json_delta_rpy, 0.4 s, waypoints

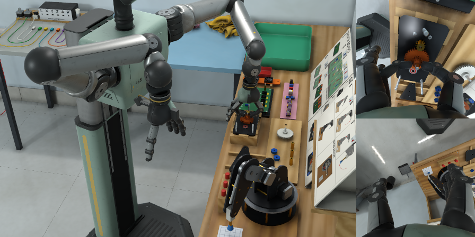R 399 -295 396, 1 -1 -100, 0 100 -1, 126, tips 0 -75 145, 23 74 147, 0 74 147, -23 74 147. L 352 377 61, -3 -4 -100, 89 46 -5, 17, tips 0 20 130, 23 -79 144, 0 -14 131, -23 -78 144. Camera 1134 -1301 1353, -46 68 -57, 84 54 -4

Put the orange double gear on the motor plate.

{"right": {"position": {"x": 0.1, "y": -0.1, "z": 0.0}, "index": {"index_x": 0.0, "index_y": -0.1, "index_z": 0.0}, "middle": {"middle_x": 0.0, "middle_y": -0.1, "middle_z": 0.0}}, "left": {"position": {"x": -0.3, "y": 0.2, "z": -0.9}, "rotation": {"roll": 0.0, "pitch": 0.1, "yaw": 0.1}, "grip": 0.15, "thumb": {"thumb_x": 0.0, "thumb_y": 1.0, "thumb_z": 0.0}, "index": {"index_x": 0.0, "index_y": 0.2, "index_z": 0.1}, "middle": {"middle_x": 0.0, "middle_y": -1.0, "middle_z": 0.0}, "ring": {"ring_x": 0.0, "ring_y": 0.4, "ring_z": 0.2}}}
